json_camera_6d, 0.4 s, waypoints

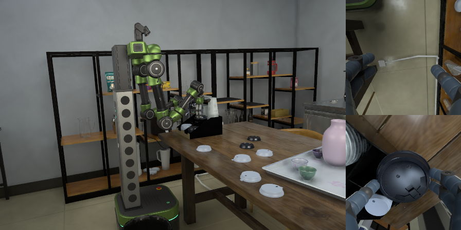R 210 1 1954, 7 98 18, -32 19 -93, 76, tips 0 -46 145, 12 47 147, -12 47 147. L 49 65 2515, 5 98 17, -15 -16 98, 88, tips 0 53 146, 12 -52 147, -12 -52 147. Base. Camera 1276, -5 -98 -17
{"right": {"position": [0.210, 0.001, 1.954], "rotation": [0.944, -0.006, -0.331, -0.324, 0.191, -0.927], "gripper": 0.076, "thumb": [0.000, -0.046, 0.145], "index": [0.012, 0.047, 0.147], "middle": [-0.012, 0.047, 0.147]}, "left": {"position": [0.049, 0.065, 2.515], "rotation": [-0.988, 0.070, -0.138, -0.147, -0.164, 0.975], "gripper": 0.088, "thumb": [0.000, 0.053, 0.146], "index": [0.012, -0.052, 0.147], "middle": [-0.012, -0.052, 0.147]}, "base": [0.000, 0.000, 0.000]}

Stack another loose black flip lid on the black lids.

{"right": {"position": [0.162, 0.034, 2.000], "rotation": [0.946, 0.014, -0.325, -0.322, 0.177, -0.930], "gripper": 0.061, "thumb": [0.000, -0.037, 0.145], "index": [0.012, 0.039, 0.147], "middle": [-0.012, 0.039, 0.147]}, "left": {"position": [0.049, 0.065, 2.515], "rotation": [-0.988, 0.070, -0.138, -0.147, -0.164, 0.975], "gripper": 0.089, "thumb": [0.000, 0.053, 0.146], "index": [0.012, -0.053, 0.147], "middle": [-0.012, -0.052, 0.147]}, "base": [0.000, 0.000, 0.000]}
